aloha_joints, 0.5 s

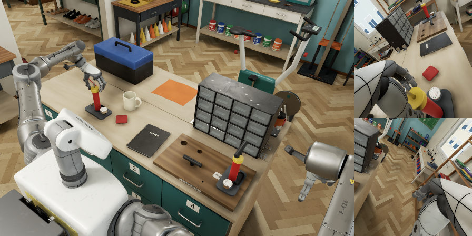R joints 51 125 -42 95 -72 65 -161, 463 -578 363, 0 0 -100, 93 -36 0, 104, tips 9 -10 133, 25 112 135, 7 113 135, -11 113 131. L joints 81 82 -83 59 140 -78 -74, 637 573 166, 0 0 -100, -44 90 0, 49, tips 13 -17 134, 26 -83 135, 6 -82 135, -11 -45 63. Torso joints 708. Base. Camera -200 -466 1026, 67 39 -64, 54 -84 6
[1.422, 1.430, -1.442, 1.028, 2.441, -1.361, -1.296, 0.47, 0.013, -0.017, 0.134, 0.026, -0.083, 0.135, 0.006, -0.082, 0.135, -0.011, -0.045, 0.063, 0.882, 2.184, -0.729, 1.658, -1.251, 1.139, -2.814, 1.00, 0.009, -0.010, 0.133, 0.025, 0.112, 0.135, 0.007, 0.113, 0.135, -0.011, 0.113, 0.131, 0.708, 0.000, 0.000, 0.000]

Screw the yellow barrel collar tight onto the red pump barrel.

[1.626, 1.662, -1.778, 1.589, 1.998, -0.723, -0.204, 0.50, 0.013, -0.017, 0.134, 0.026, -0.085, 0.135, 0.007, -0.085, 0.135, -0.011, -0.044, 0.071, 0.880, 2.178, -0.722, 1.654, -1.255, 1.145, -2.813, 1.00, 0.009, -0.010, 0.133, 0.025, 0.112, 0.135, 0.007, 0.113, 0.135, -0.011, 0.113, 0.131, 0.707, 0.000, 0.000, 0.000]
